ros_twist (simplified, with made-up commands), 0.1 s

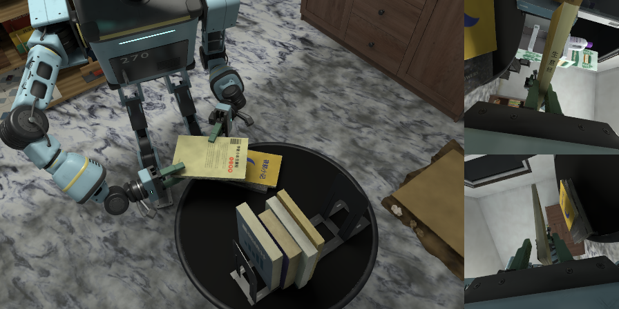R 501 -22 139, -13 99 1, 1 1 -100, 43. L 424 102 138, 77 -64 0, -1 0 100, 13. Base. Camera 1188 -82 1100, -57 19 -80, 35 94 -3

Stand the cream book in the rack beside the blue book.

right_twist: {linear: {x: 0.015, y: -0.116, z: 0.000}, angular: {x: 0.00, y: 0.00, z: 0.00}}
right_gripper: {position: 0.043}
left_twist: {linear: {x: 0.004, y: -0.003, z: 0.004}, angular: {x: 0.05, y: 0.01, z: 0.00}}
left_gripper: {position: 0.000}
cmd_vel: {linear: {x: 0.000, y: 0.000}, angular: {z: 0.00}}
